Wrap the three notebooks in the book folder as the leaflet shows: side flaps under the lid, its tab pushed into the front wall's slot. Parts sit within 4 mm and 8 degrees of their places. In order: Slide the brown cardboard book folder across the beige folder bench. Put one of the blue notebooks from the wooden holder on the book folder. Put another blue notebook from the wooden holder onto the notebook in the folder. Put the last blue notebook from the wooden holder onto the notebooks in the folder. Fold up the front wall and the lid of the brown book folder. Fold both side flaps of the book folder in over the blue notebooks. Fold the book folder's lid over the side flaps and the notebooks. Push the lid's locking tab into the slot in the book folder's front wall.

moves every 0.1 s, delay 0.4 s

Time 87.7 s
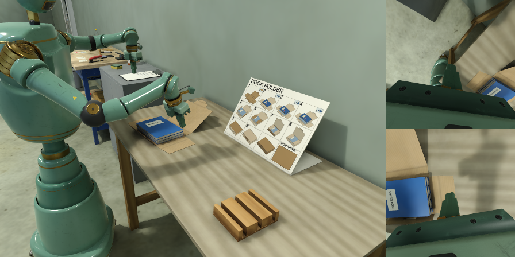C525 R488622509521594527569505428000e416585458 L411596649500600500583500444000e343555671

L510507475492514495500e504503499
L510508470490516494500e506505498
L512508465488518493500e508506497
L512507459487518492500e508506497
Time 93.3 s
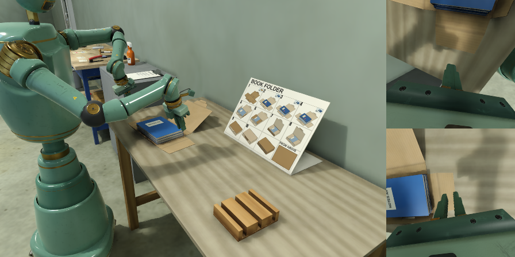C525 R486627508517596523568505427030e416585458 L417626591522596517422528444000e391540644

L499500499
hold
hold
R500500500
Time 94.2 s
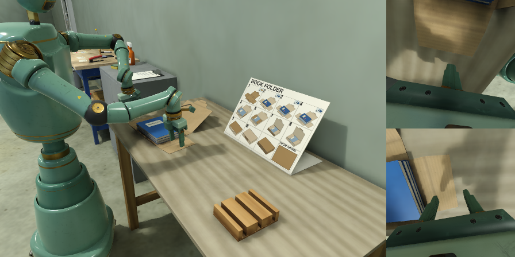C525 R482641506505599510564504424059e416587464 L417640591508599506419511442000e389551647

R500499501
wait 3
R488495498
R476491497499501499500
R465488497498503498500
R458487501498503498500
R457490511498502499500
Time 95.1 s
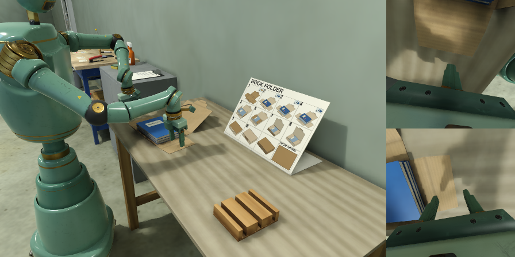C525 R482641506505599510564504424059e416587465 L417640591508599506419511442000e389551647

R460495522
R463498530
R465500535
R467503536e498510519
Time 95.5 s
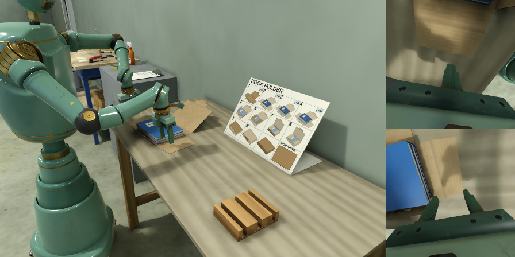C525 R471637505508599508562502422059e410592454 L417640591508599506419511442000e388551647

R470507534
R479513524
R490517514
R498512507
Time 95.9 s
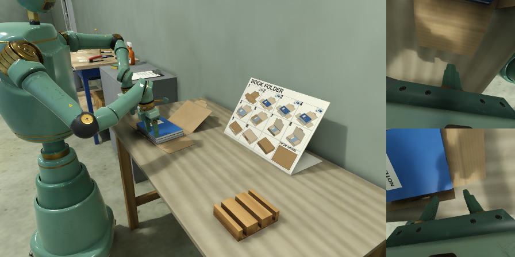C525 R452635517509599507562500421059e408594454 L417640591508599506419511442000e388551647

R503504504
R505500504
R504499503
R502499502
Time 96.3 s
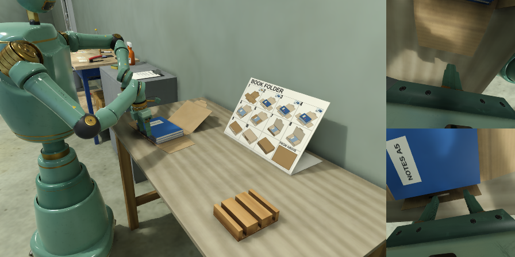C525 R443639527508599506562500421059e406599461 L417640591508599506419511442000e389551647

R500498499
R498491494
R498483487
R510484478
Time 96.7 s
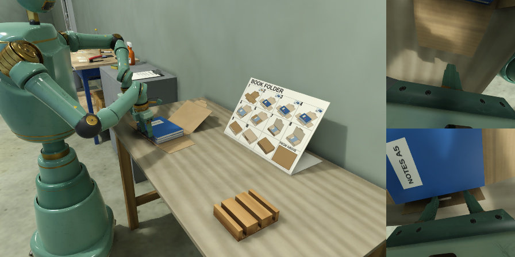C525 R445642530508599506562500421059e406599463 L417640591509599506419511442000e389551647

R524489469
R532494465e502492485
R534498464e501494488
R535502467e503494493
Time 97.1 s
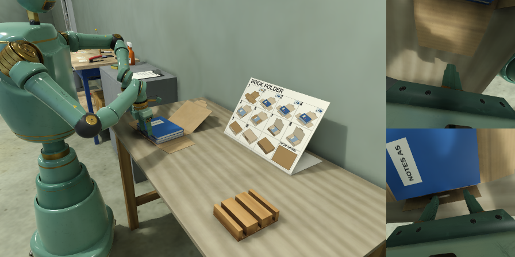C525 R444639528508599507562500421059e407597460 L417640591508599506419511442000e389551647

R538504473500500500500e506493501
R542508483501498501500
R543512493502497501500
R536512500502498501500
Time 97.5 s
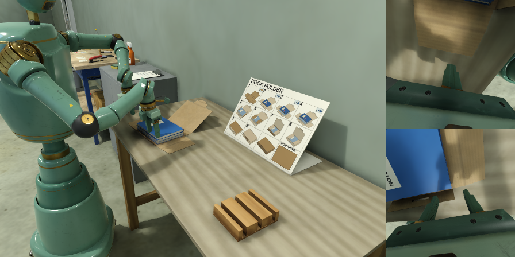C525 R457635513508599507562501421059e408594454 L417640591508599506419511442000e388551647

R526508502501498500500
R514503501
R504501501
hold
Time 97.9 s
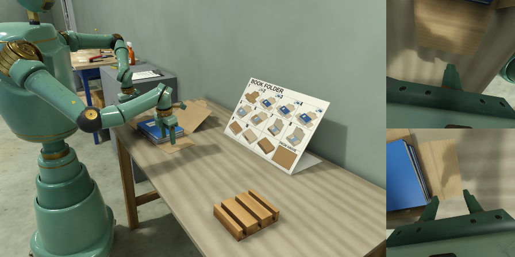C525 R475639505505599509563503423059e413590459 L417640591509599506419511442000e388551647

hold
hold
R496509506497500504500 L504510496497500505500
R492518510494500508500 L508518493494500509500
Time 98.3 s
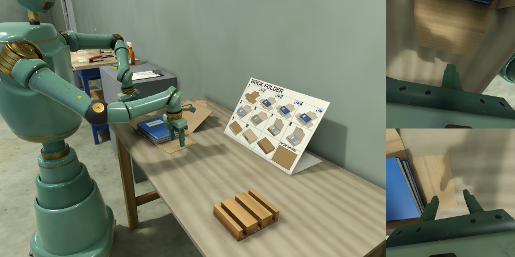C525 R482641506505599510565505424059e416587465 L417640591508599506419511442000e389551647

R494518508495500507500 L507518495495501506500
R498512503 L502512498
R499508499 L498508499499500500500
R499506499 L499506499
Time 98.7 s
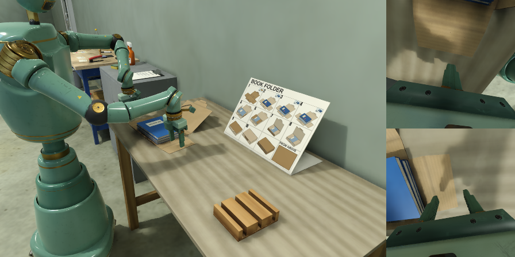C525 R481643507503600508565504424059e417587467 L417641590506600505419507441000e389552646

R499504500 L500504500
hold
hold
R497502502 L502502498
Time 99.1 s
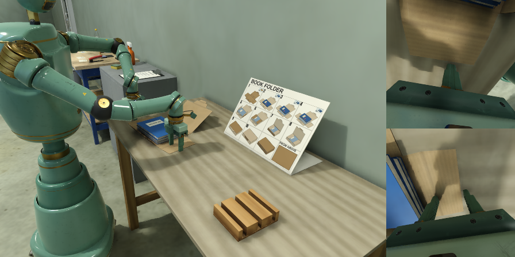C525 R480649509497600504564505424059e418586473 L419647589500600500419500442000e390556644

R496501504 L503502496
R496501505 L505502494
R496501505 L505502494
L503502496
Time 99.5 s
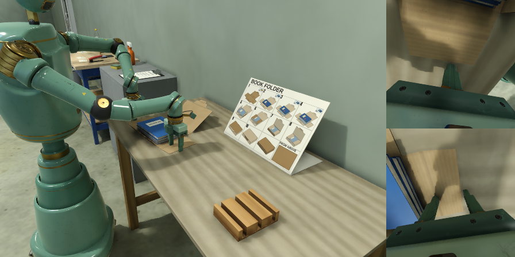C525 R480649509498600503564504424059e418586473 L419647589500600500419500442000e389557644

R497501504 L503502496
R497501505
hold
hold
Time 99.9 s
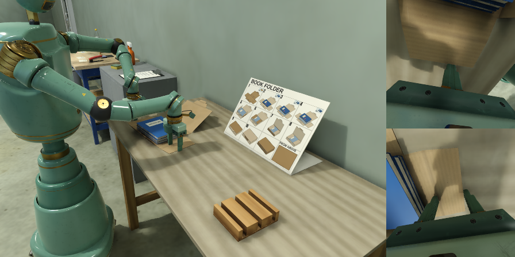C525 R479649510498600503564504423061e417587473 L420647588500600500419500442000e391557643

R498500503506500496500 L503501496503500494500
R499499503510500490500 L502500497507501488500
R498498502512500488500 L502499497508501485500
R498498502512501488500 L502499497508500485500
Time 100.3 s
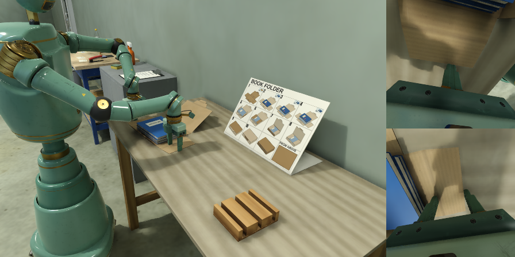C525 R479649510498600502564503423062e417587473 L420647588499600501419500442000e391557642

R498498502512501488500 L502499497508499486500
R498498503511502489500 L502499497508499487500
R498497503507503493500 L502498496505498492500
R499496504 L502496496501498497500
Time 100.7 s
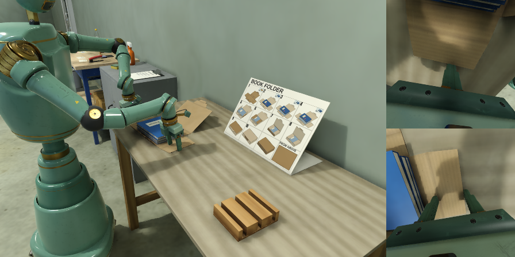C525 R479648510510599513564503423061e412592464 L420647588512599510420516443000e393556641

R498495504502501500500 L502495497
R498494504 L503494497
R497494504501500501500 L503493497499500499500
R497494504 L503492496
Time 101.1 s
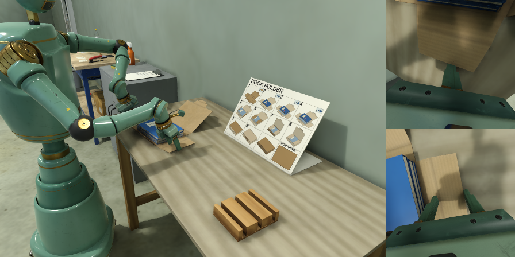C525 R479647510526593524562503421061e405597455 L420647588527593523426536443000e396557635

R497493505 L504491496
R496492505 L504490495
R495490506 L504489495
R496489505 L503489496
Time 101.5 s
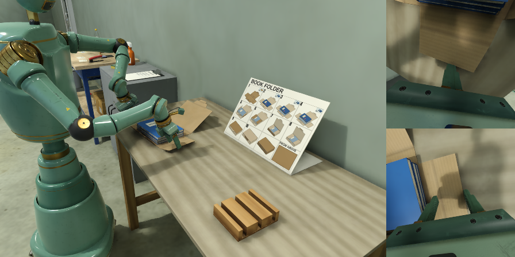C525 R479645510527593524561503421061e405597454 L420644587527593523426536443000e396556635

R496489506 L503490495
R497491505 L502492497
R504498495 L495498507499500499500
R511505486501500501500 L488506516497500498500
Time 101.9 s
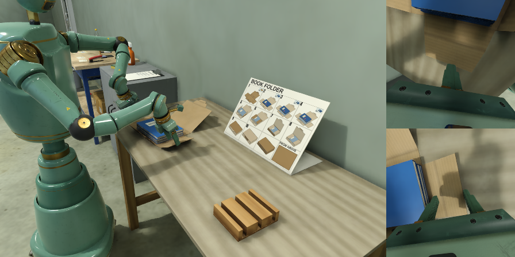C525 R477642512526593525561504421060e406596454 L422640585528593523426536443000e397553635

R510513487504500504500 L488516514492500496500
R504518494508500507500 L494522506488500493500
R498511502511499509500 L501516497487500491500
R495499507512499509500 L506505492487500491500
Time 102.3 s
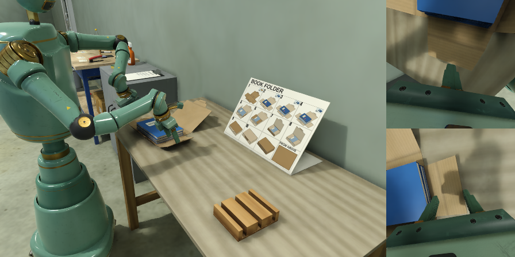C525 R478640511526593525561504421059e407595454 L421638587529593521427536442000e397551636

R497488511512500509500 L511493493488500491500
R500481513511500509500 L513487495488500491500
R499481512511500509500 L512487495488500491500
R496486509510500508500 L509490493489500491500
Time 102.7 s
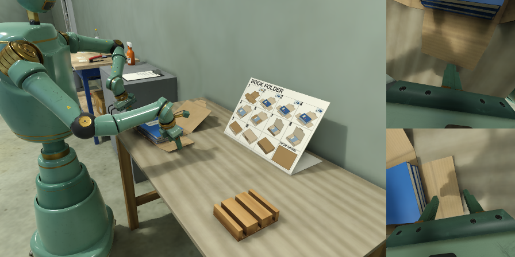C525 R479645510515592537560521423059e407595454 L420645588539592506430534437000e388559646

R496492504507500505500 L504494494493500494500
hold
hold
L500500500
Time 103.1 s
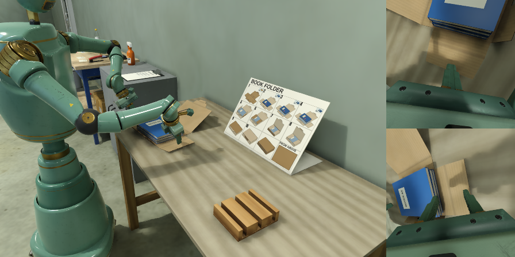C525 R479639514505587550556539427059e410592457 L424641586549587493434531432000e381560652

hold
hold
R500501497496500497500 L500500500499496502500
R502503494493500494500 L500500500498491504500
R503503492491500492500 L499500500497487505500
